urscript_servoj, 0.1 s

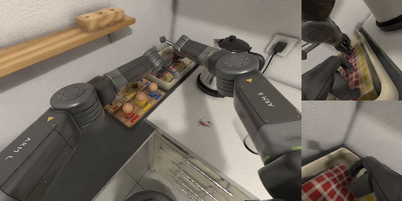R joints 90 18 -110 29 66 -40 73, 785 -313 22, 30 6 -95, 78 -59 21, 18, tips 16 34 123, 23 66 125, 6 68 126, -9 40 66, -21 39 59. L joints 83 -17 -86 35 53 -38 17, 659 -198 30, 34 1 -94, -68 69 -24, 50, tips 15 -14 124, 24 -79 126, 6 -79 125, -10 -40 66, -22 -39 60. Torso joints 288. Base. Head -11 46. Camera 94 -18 475, 65 -14 -75, -20 -98 1
servoj([1.5673, 0.3126, -1.9206, 0.5105, 1.1493, -0.6958, 1.2814]) # right
rq_move(206) # right
set_thumb([0.016, 0.034, 0.123]) # right
set_index([0.023, 0.066, 0.125]) # right
set_middle([0.006, 0.068, 0.126]) # right
set_ring([-0.009, 0.040, 0.066]) # right
set_little([-0.021, 0.039, 0.059]) # right
servoj([1.4505, -0.2942, -1.5073, 0.6037, 0.9251, -0.6667, 0.2913]) # left
rq_move(123) # left
set_thumb([0.015, -0.014, 0.124]) # left
set_index([0.024, -0.079, 0.126]) # left
set_middle([0.006, -0.079, 0.125]) # left
set_ring([-0.010, -0.040, 0.066]) # left
set_little([-0.022, -0.039, 0.060]) # left
set_torso([0.288])
set_base([0.000, 0.000, 0.0000])
set_head([-0.1994, 0.8010])

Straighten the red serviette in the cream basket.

servoj([1.5610, 0.3086, -1.9209, 0.5053, 1.1506, -0.6931, 1.2796]) # right
rq_move(171) # right
set_thumb([0.014, 0.020, 0.125]) # right
set_index([0.023, 0.067, 0.125]) # right
set_middle([0.006, 0.067, 0.125]) # right
set_ring([-0.010, 0.040, 0.066]) # right
servoj([1.4505, -0.2956, -1.5067, 0.6001, 0.9269, -0.6655, 0.2881]) # left
rq_move(122) # left
set_index([0.024, -0.080, 0.126]) # left
set_ring([-0.010, -0.040, 0.067]) # left
set_little([-0.021, -0.040, 0.059]) # left
set_head([-0.2005, 0.8030])
